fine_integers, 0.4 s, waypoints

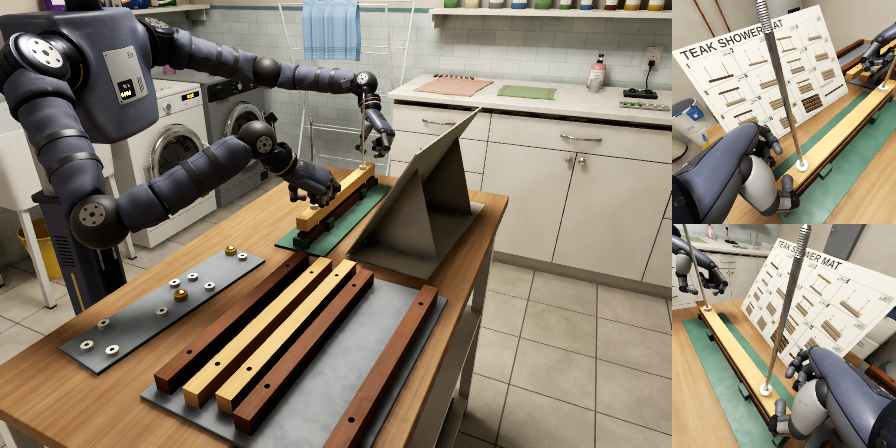R 571 -84 107, -9 38 -92, 97 23 0, 19, tips 17 23 106, 17 71 108, 6 44 74, -10 40 66, -22 39 59. L 661 228 106, -24 -31 -92, -80 60 0, 19, tips 17 -23 106, 17 -71 107, 6 -44 74, -10 -41 66, -21 -39 59. Base. Camera 785 -1032 550, -15 88 -46, 99 17 -1
57051,-8442,10672,-17427,-22016,-3591,1938,1707,2281,10638,1707,7073,10807,613,4364,7406,-996,4040,6602,-2172,3912,5913,66107,22824,10582,12469,-24759,2471,1910,1695,-2304,10641,1692,-7060,10738,640,-4368,7434,-1007,-4053,6591,-2123,-3943,5923,0,0,0

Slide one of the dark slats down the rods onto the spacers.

57380,-9808,12209,-17420,-22015,-3573,1981,1698,2263,10638,1712,7134,10819,616,4366,7364,-1001,4043,6545,-2139,3908,5871,66942,23885,12158,12457,-24762,2460,1927,1715,-2293,10644,1669,-7067,10726,643,-4385,7377,-1011,-4057,6557,-2094,-3948,5930,-1,-2,-2
